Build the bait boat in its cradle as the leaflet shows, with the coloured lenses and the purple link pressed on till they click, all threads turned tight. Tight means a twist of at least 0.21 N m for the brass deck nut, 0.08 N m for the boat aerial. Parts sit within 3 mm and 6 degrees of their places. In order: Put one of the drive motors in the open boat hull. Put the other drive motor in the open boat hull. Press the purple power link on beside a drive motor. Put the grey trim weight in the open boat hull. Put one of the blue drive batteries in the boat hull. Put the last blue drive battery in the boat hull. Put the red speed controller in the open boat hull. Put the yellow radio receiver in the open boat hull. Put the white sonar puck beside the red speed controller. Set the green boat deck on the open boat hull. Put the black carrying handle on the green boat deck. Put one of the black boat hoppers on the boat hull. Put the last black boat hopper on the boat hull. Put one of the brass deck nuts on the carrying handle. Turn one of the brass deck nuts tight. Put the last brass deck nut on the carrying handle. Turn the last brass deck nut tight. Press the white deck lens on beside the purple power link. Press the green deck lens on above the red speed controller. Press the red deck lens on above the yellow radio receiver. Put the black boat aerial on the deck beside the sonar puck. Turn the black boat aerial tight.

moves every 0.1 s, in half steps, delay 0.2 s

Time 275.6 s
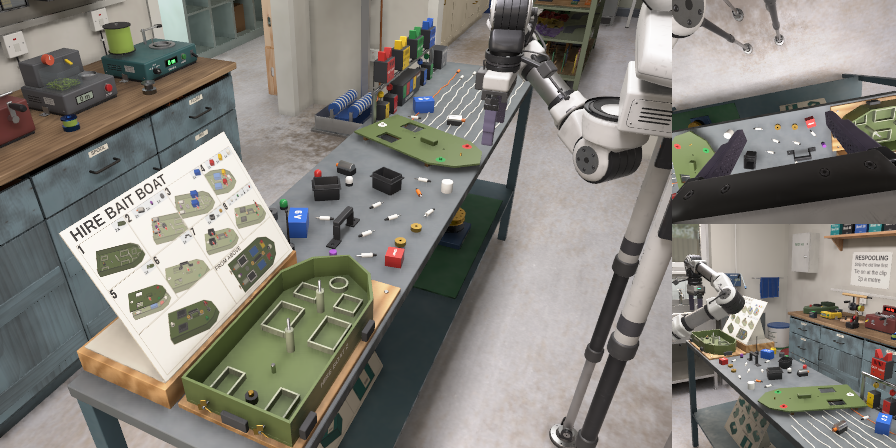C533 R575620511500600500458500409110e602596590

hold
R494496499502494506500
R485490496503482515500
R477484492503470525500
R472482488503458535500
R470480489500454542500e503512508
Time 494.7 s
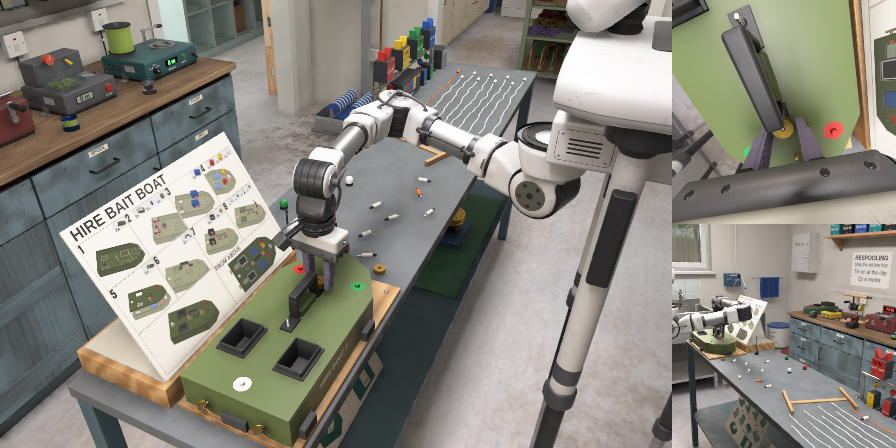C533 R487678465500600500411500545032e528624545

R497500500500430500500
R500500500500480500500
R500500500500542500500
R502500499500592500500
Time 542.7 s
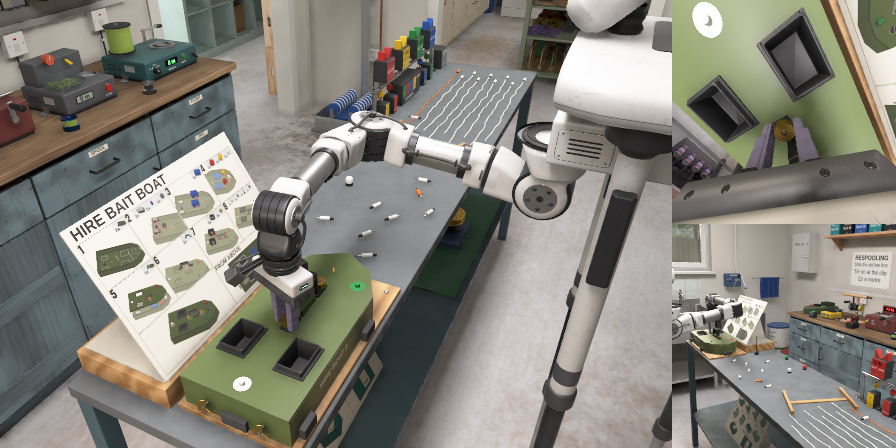C533 R473678437500600499440501580026e512625518

R500500500500458500500
R502500499500408500500
R502500499500386500500
R503500498498382501500
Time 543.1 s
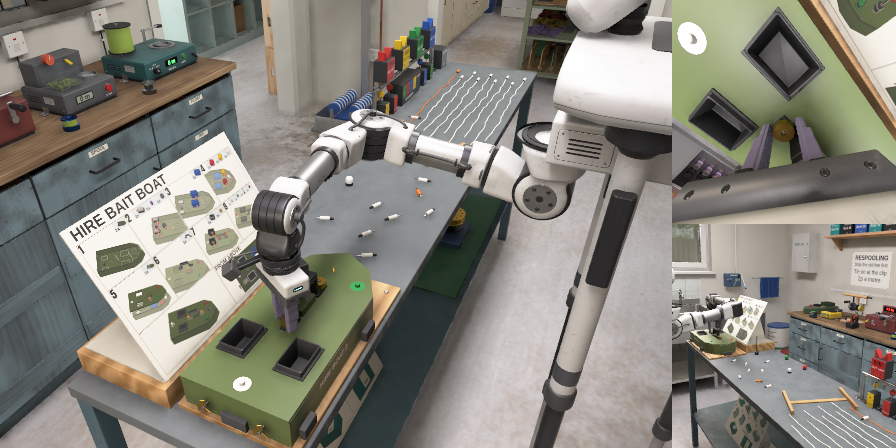C533 R472678437500600499438501579032e512624518

R503500498498380501500
R503500500500388500492
R500500500500428500500
R500500500500480500500
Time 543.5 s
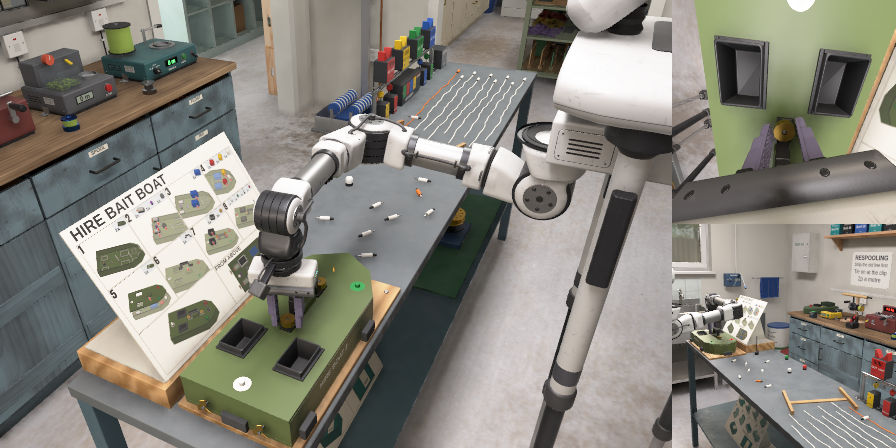C533 R473678437500600499400500503032e512626518

R500500500500544500500
R497500500500594500500
R496500501500616500497e499492496
R497500502500618500500
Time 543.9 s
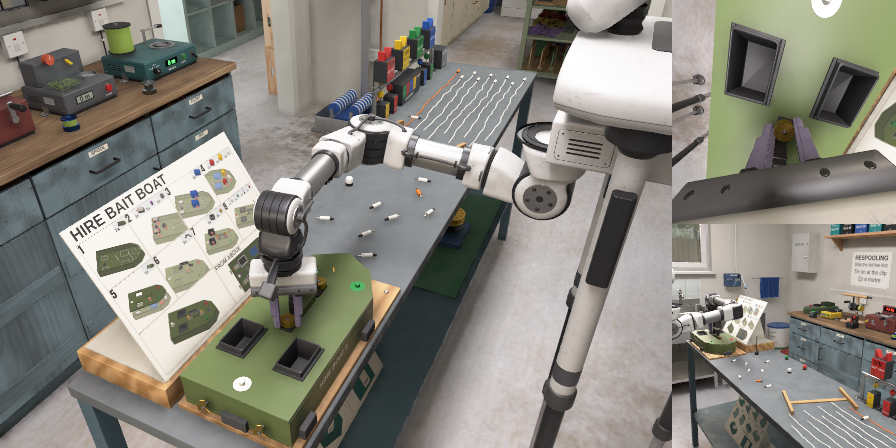C533 R473678437500600499400500505026e512627518

R497500502500618500500
R497500502500612500506
R497500502500572500500
R498500501500520500500
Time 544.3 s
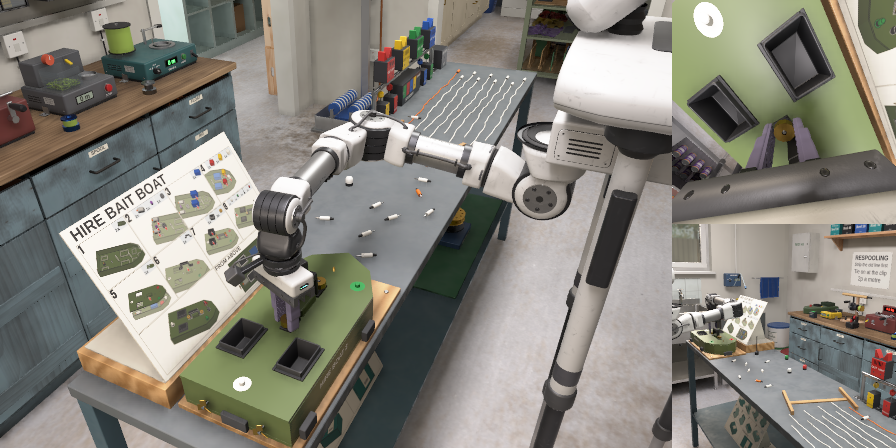C533 R473678437500600499440501580026e512624518

R500500500500458500500
R502500499500408500500
R503500498500384500500
R503500498500380500500
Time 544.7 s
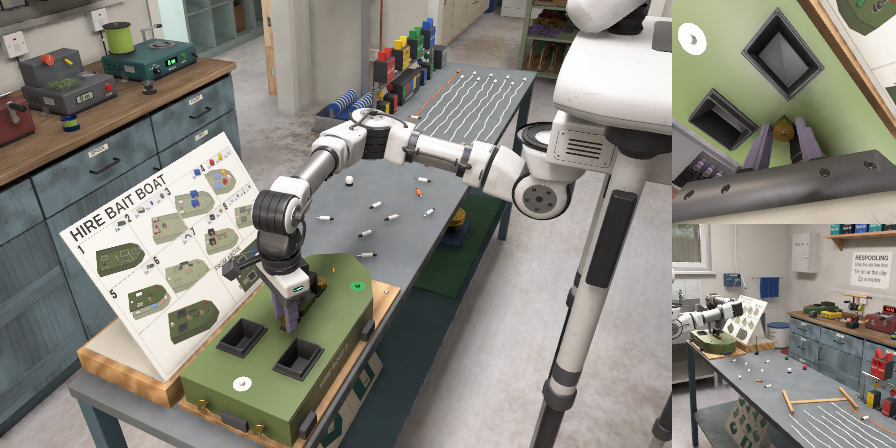C533 R472678438500600499439501579032e513623518

R503502498500382500500
R502500499500390500500e497518500
R500500500500430500500
R500500500500474500500
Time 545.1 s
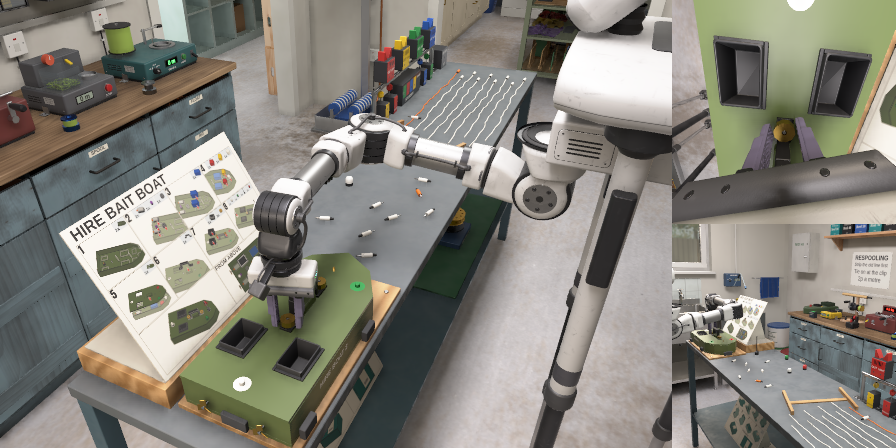C533 R473678437500600499400500504032e512626518

hold
hold
R500500500500500500492
R500500500500506500500
R500500500500546500500
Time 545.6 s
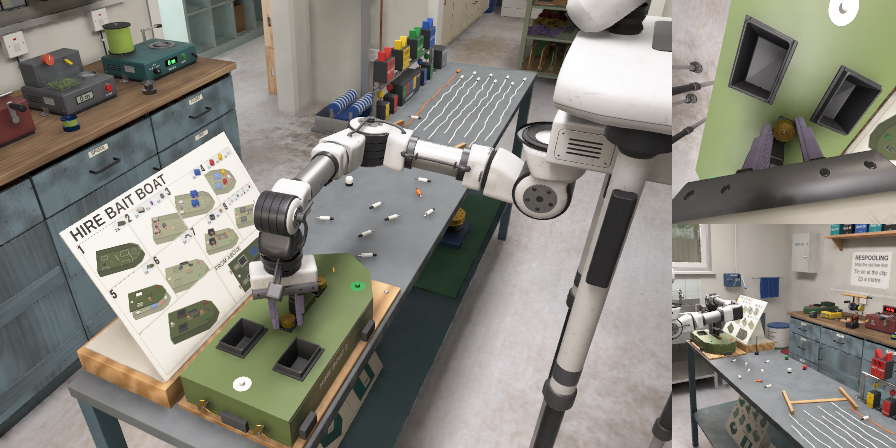C533 R473678437500600499402500482032e512628518

R498500501500592500500
R496500501500614500500
R497500502500618500500
R497500502500620500500
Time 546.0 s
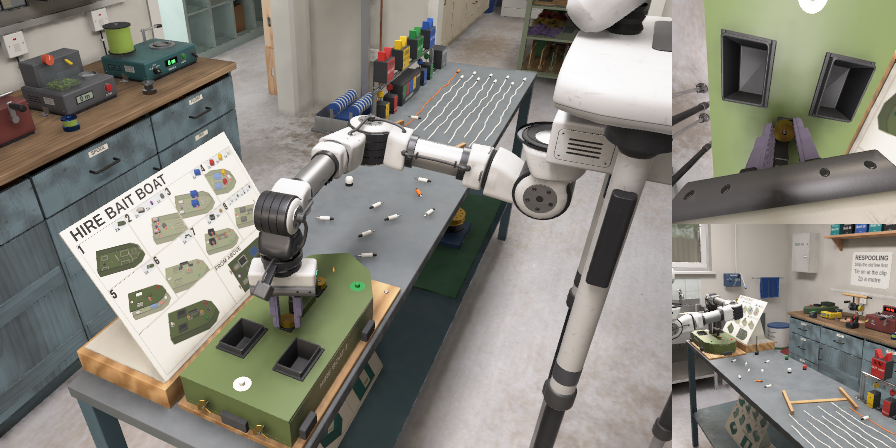C533 R473678437500600499401500516026e512627518

R497500502500612500506
R497500502500572500500
R498500501500520500500
R500500500500456500500
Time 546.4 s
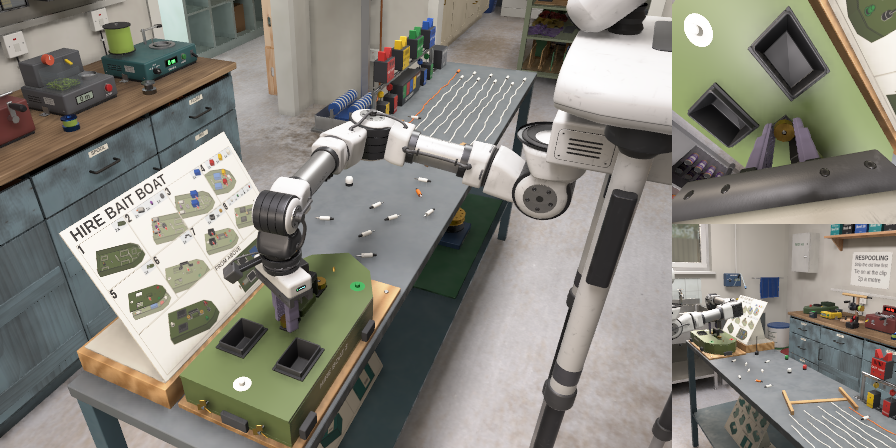C533 R473678437500600499448501585026e513624518

R502500499500406500500
R500500497500386500500
R503500498500382500500
R504500499500382500500e497518500
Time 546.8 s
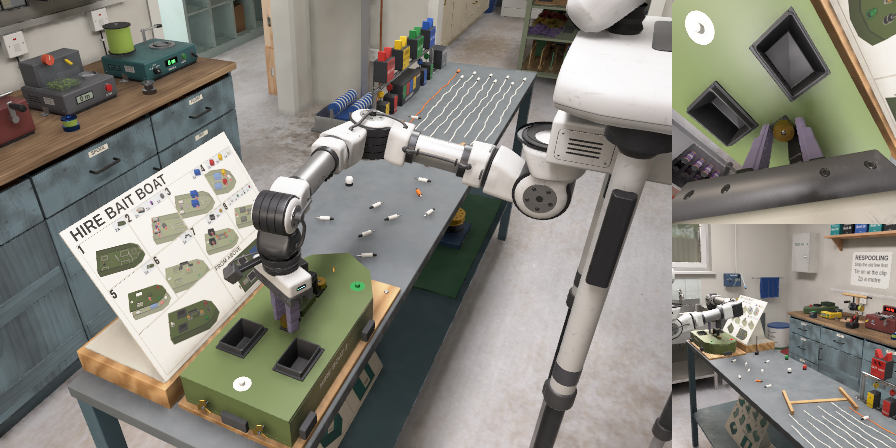C533 R472678437500600499430501571032e512624518

R503500500500388500492
R502500499500428500500
R502500499500480500500
R500500500500544500500
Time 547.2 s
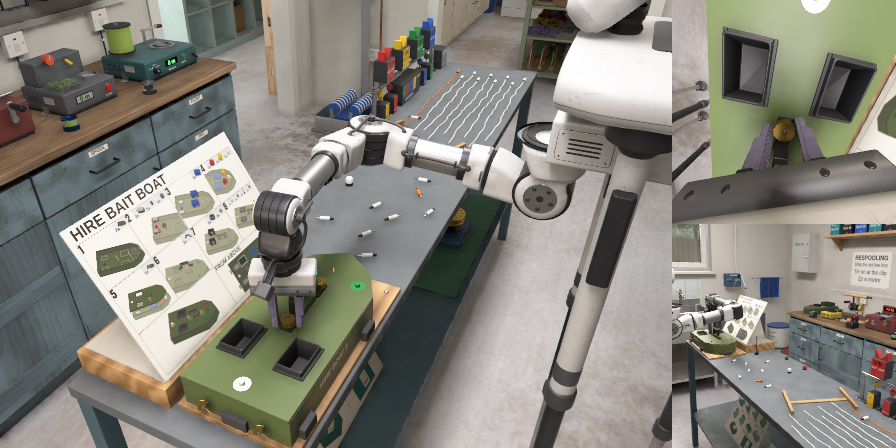C533 R473678437500600499400500494032e512627518

R496500501500592500500
R496500501500614500500
R497500502500618500500
R497500502500620500497
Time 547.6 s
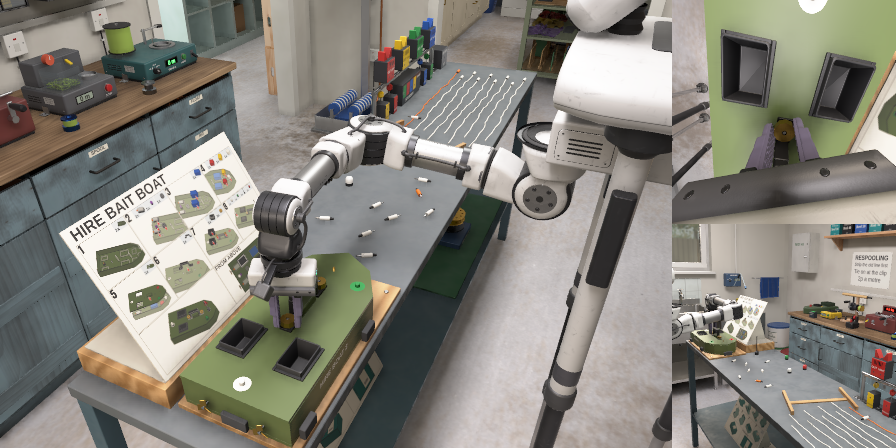C533 R473678437500600499401500516027e512626518

R497500502500612500506
R497500502500572500500e500498500
R498500501500520500500
R500500500500458500500
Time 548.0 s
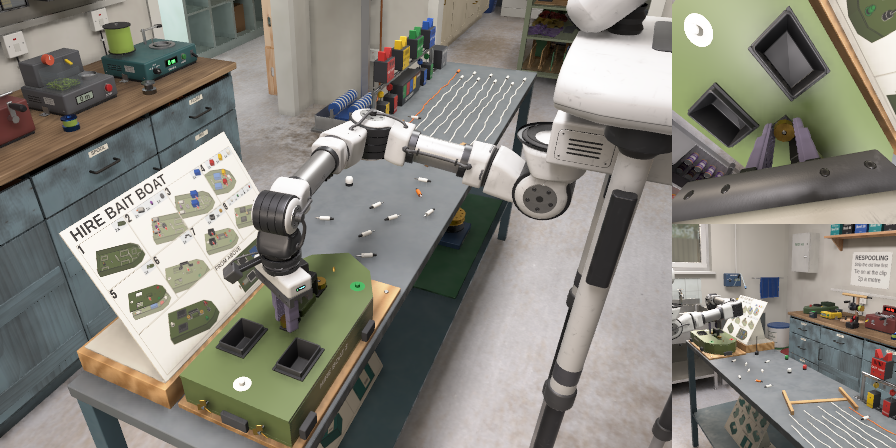C533 R472678437500600499448501585026e513623518

R502500499500408500500
R503500498500384500500
R503500498500380500500
R502500499500382500500
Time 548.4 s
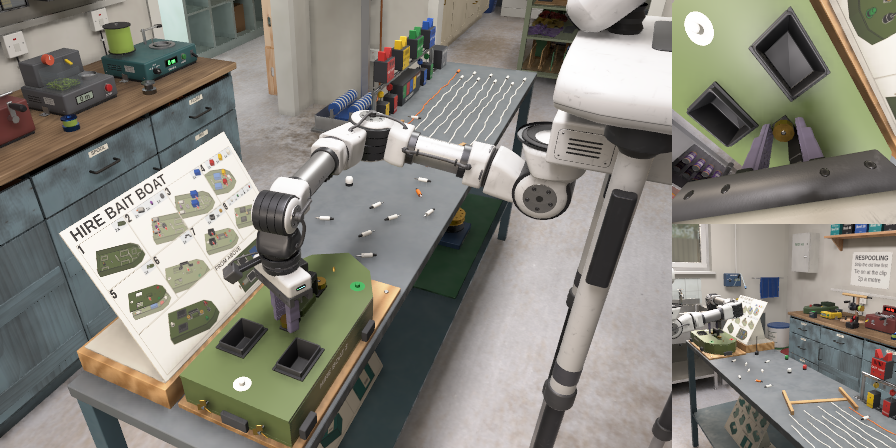C533 R472678437500600499431501572032e512625518

R502500499500390500492
R503500500500428500500
R500500500500478500500
R498500501500542500500
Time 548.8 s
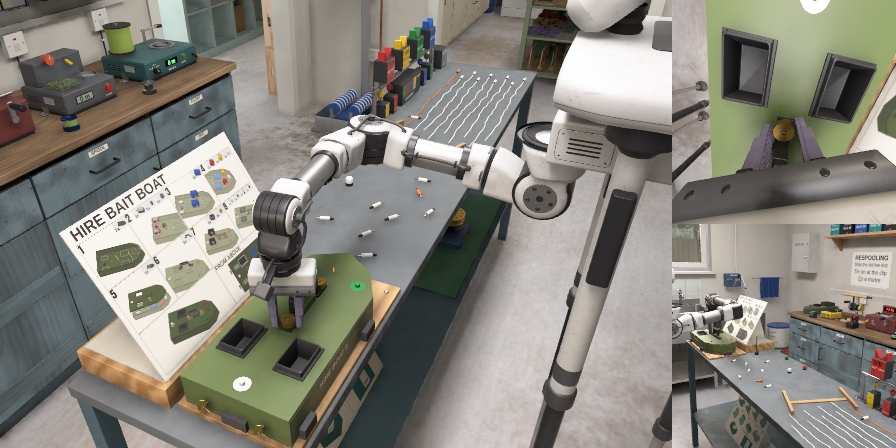C533 R473678437500600499400500494032e512627518

R497500500500594500500
R497500500500616500500e501496502
R496500501501618502497
R497500502501618502500
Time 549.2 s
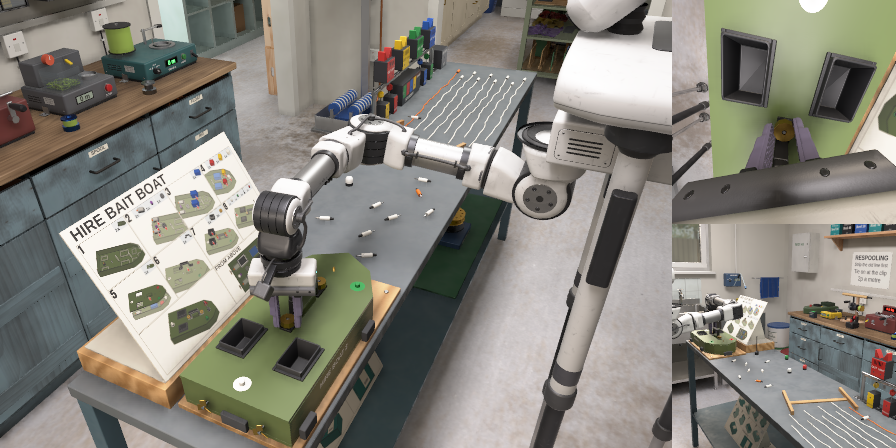C533 R473678437500600499401500516027e512626518

R497500502500612500506
R497500502500572500500
R498500501500520500500
R500500500500458500500
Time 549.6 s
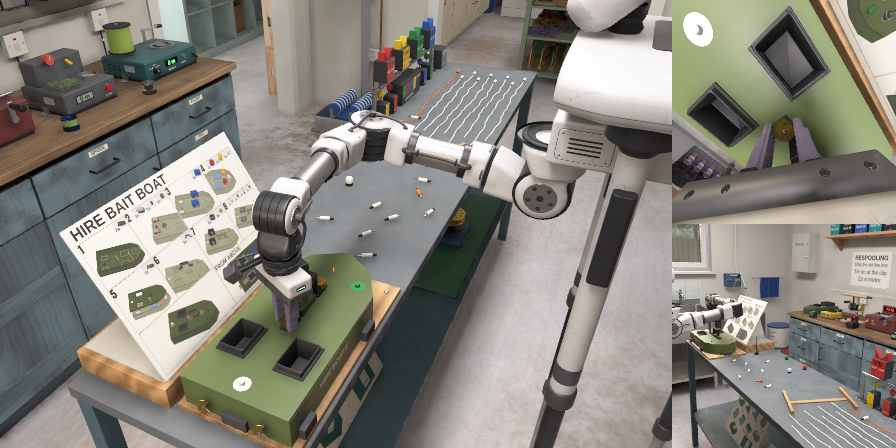C533 R473678437500600499448501585026e512624518

R502500499500408500500
R503500498500384500500
R503500498498380501500
R502500499498382501500
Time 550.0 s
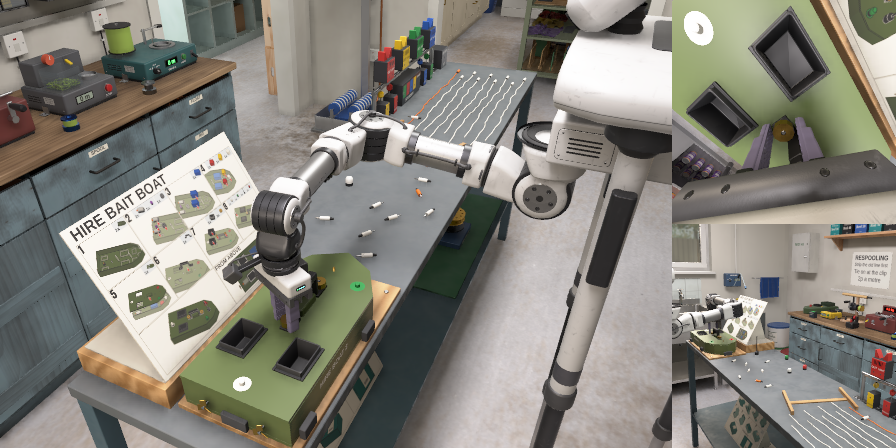C533 R472678437500600499430501572032e512625518

R503500500500390500492
R502500499500428500500
R500500500500480500500
R498500501500544500500
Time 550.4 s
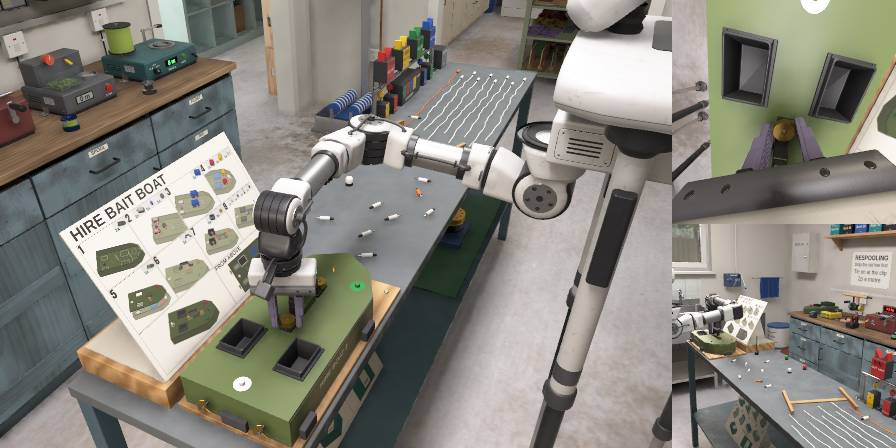C533 R473678437500600499400500494032e512627518

R497500500500592500500e500500500
R497500500500614500500
R496500501500618500500
R497500502500620500500
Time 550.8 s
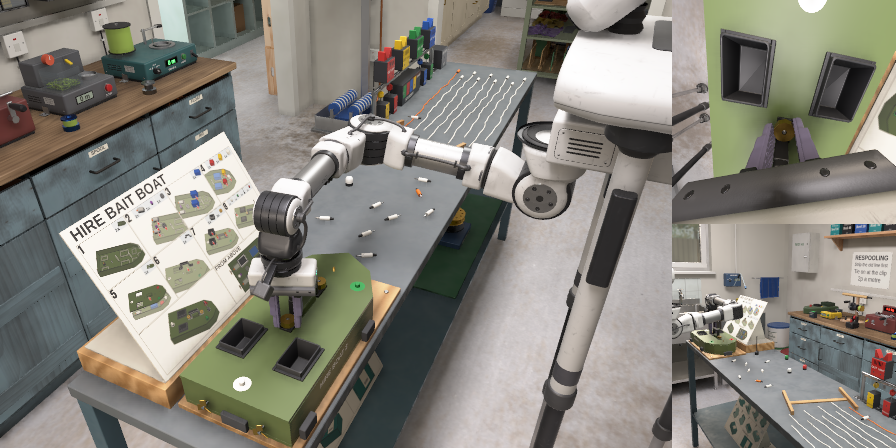C533 R473678437500600499401500516026e512627518

R497500502500612500500
R497500502500570500500
hold
R498500501500504500500
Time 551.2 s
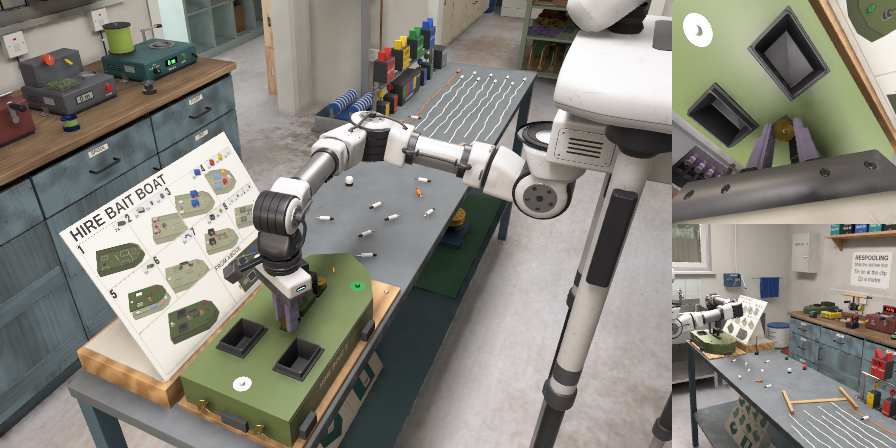C533 R473678437500600499448501585026e512624518

hold
hold
R498500501500500500506
R498500501500494500500
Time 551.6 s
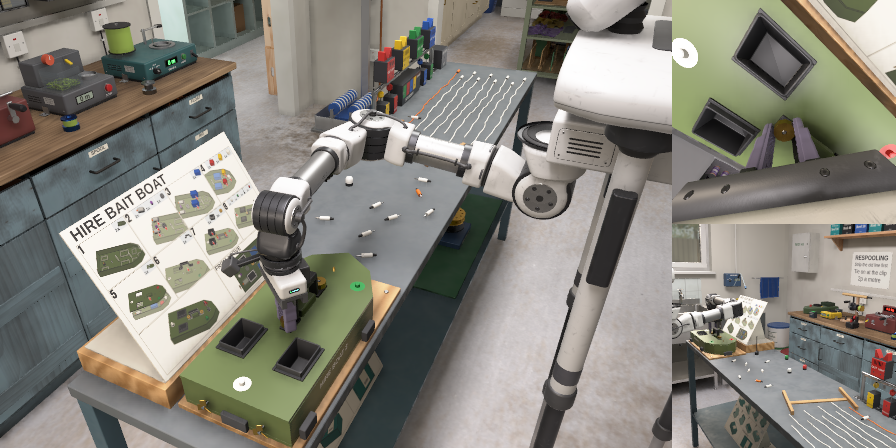C533 R473678437500600499458501591026e512624518

R500500500500452500500
R500500497500406500500
R502500496500384500500
R502500499500382500500
R503500500500382500500
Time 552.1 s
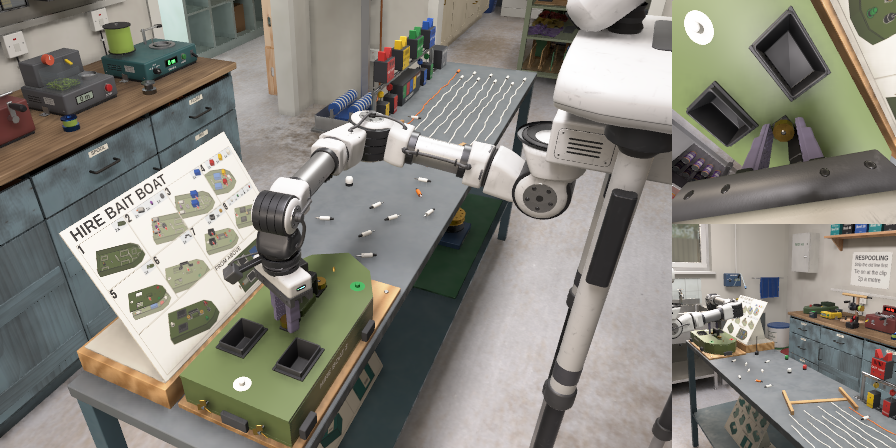C533 R472678437500600499430501572032e512625518

R503500500500388500492
R502500499500428500500
R502500499500480500500
R500500500500544500500
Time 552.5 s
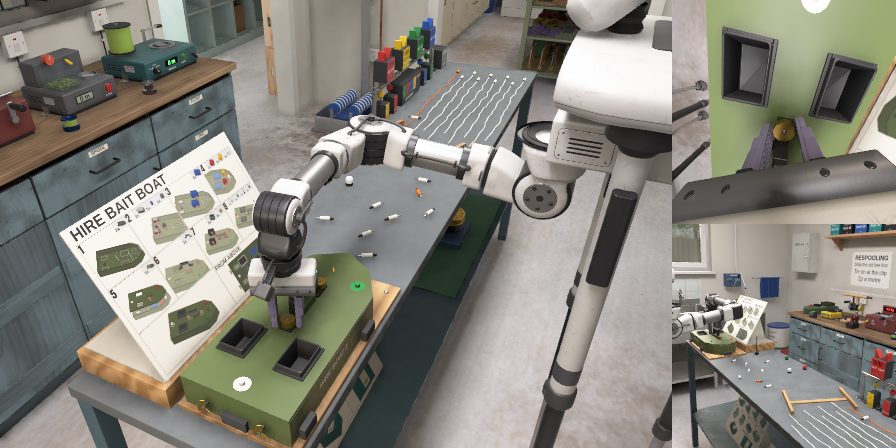C533 R473678437500600500400500493032e512627518

R497500500500592500500e501498502
R498500501500614500500
R497500502500618500500
R497500502500620500500
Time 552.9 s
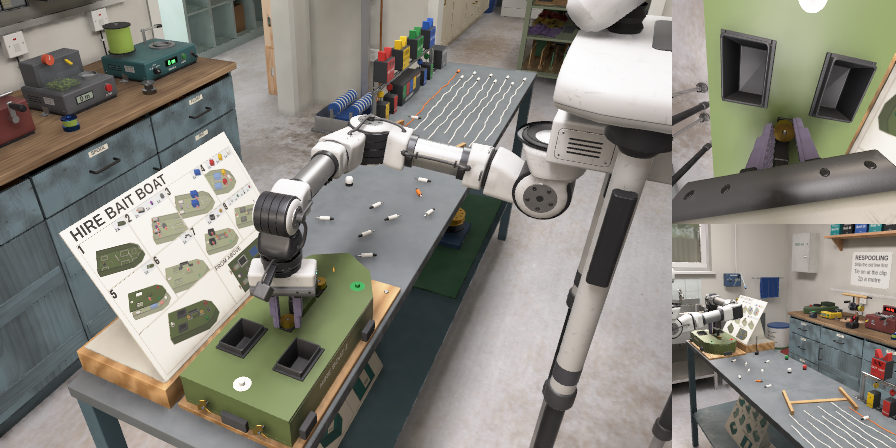C533 R473678437500600499401500516026e512627518

R498500504500612500506
R500500503500572500500
R498500501500520500500
R500500500501458502500
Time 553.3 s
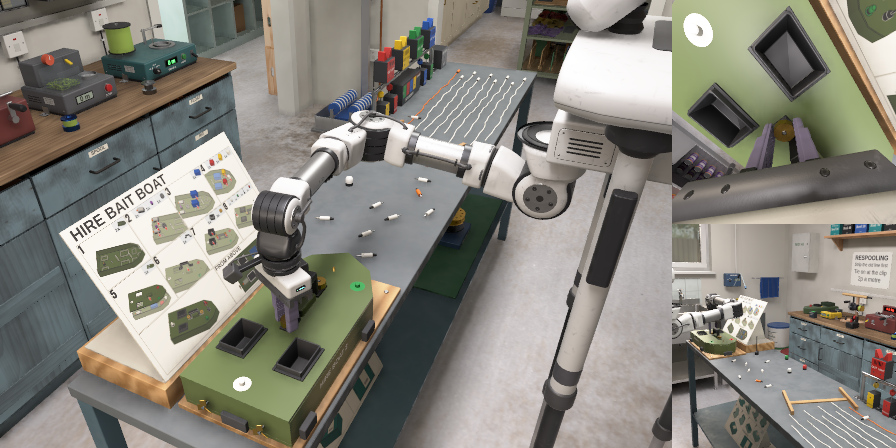C533 R472678437500600499448501585026e512624518

R502500499501408502500
R503500498500384500500
R503500498500380500500
R502500499500382500500e497520500
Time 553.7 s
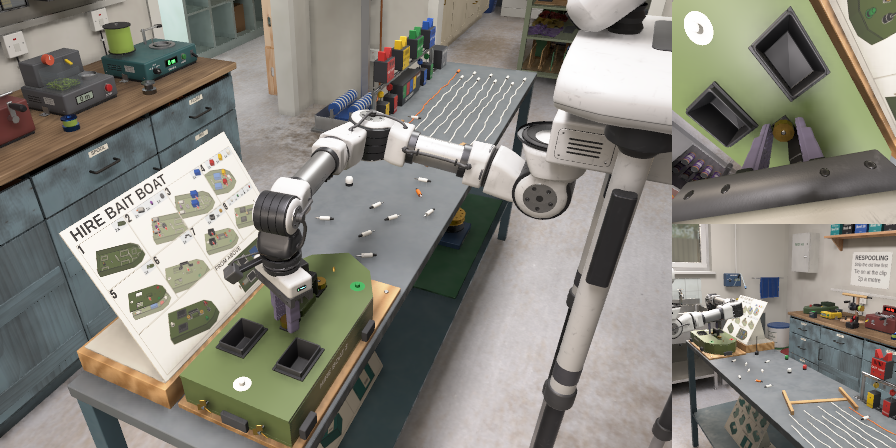C533 R472678437499600499430500572032e512625518

R502500499500390500492
R502502499500428500500
R500500500500480500500
R500500500500544500500
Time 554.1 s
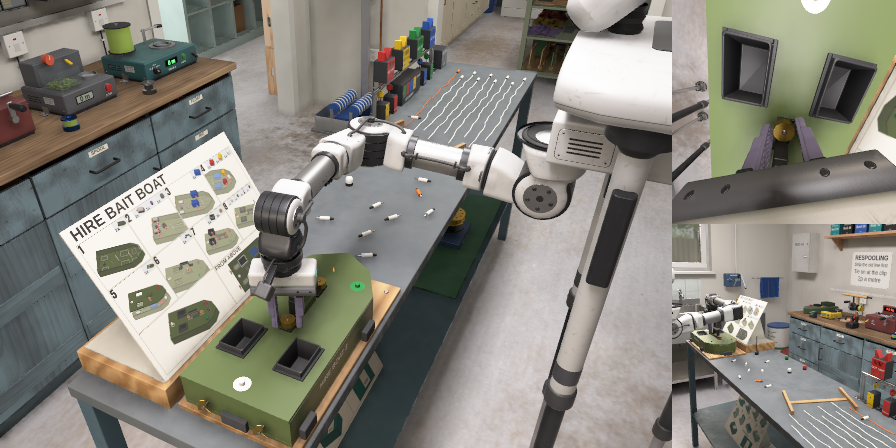C533 R473678437500600499400500494032e512628518

R498500501500592500500
R498500501500614500500
R498500501502618499500
R497500502502620499500
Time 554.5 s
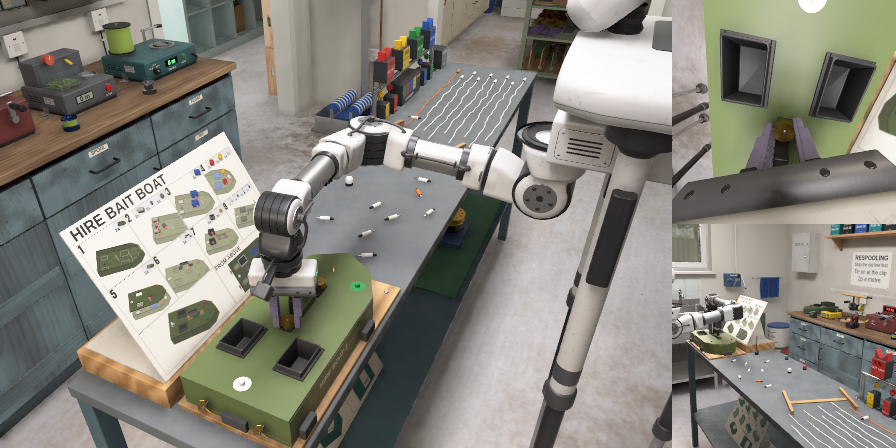C533 R473678437500600499401500516026e512627518

R497500502500612500506
R498500501500572500500
R498500501500520500500
R500500500500456500500
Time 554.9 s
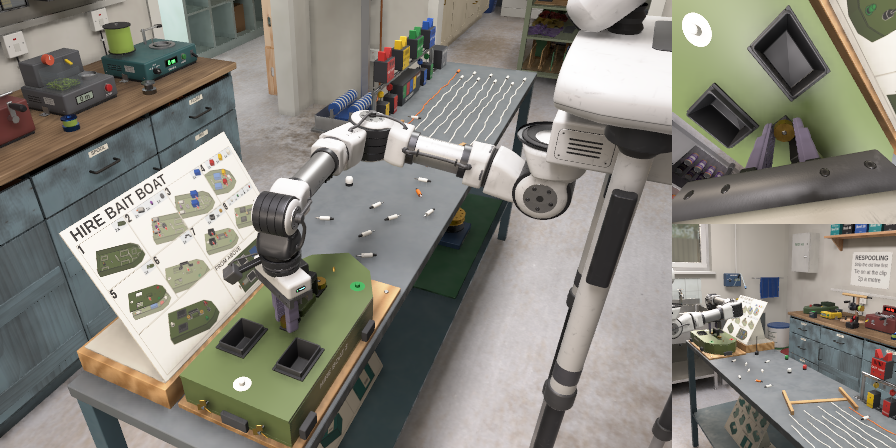C533 R472678437500600499448501586026e512624518

R502500499500406500500
R503500498500386500500
R503500498498382501500
R502500499498380501500e497518500
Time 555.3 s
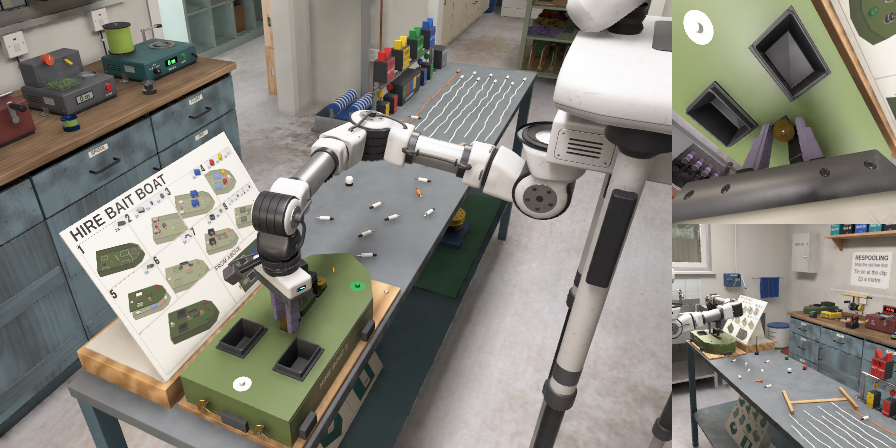C533 R472678437500600499430501572032e512625518

R500500500500388500492
R502500499500430500500
R500500500500480500500
R498500501500542500500
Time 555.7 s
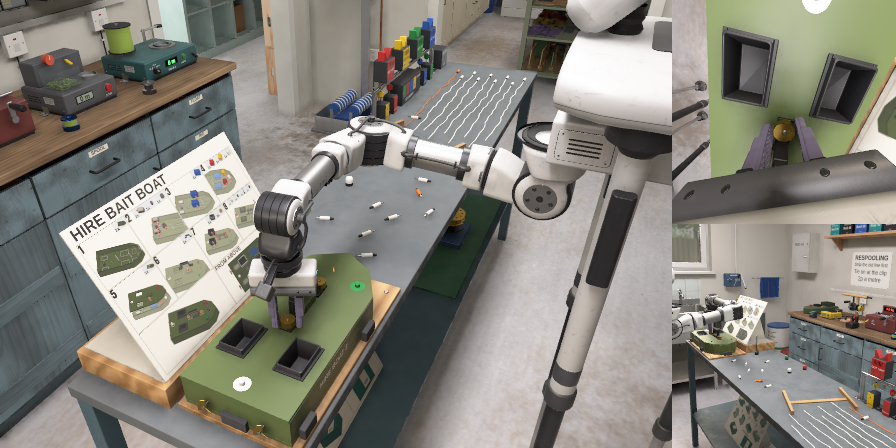C533 R473678437500600499400500493032e512628518

R498500501500592500500
R498500501500616500500
R498500501500620500500
R497500502500620500500
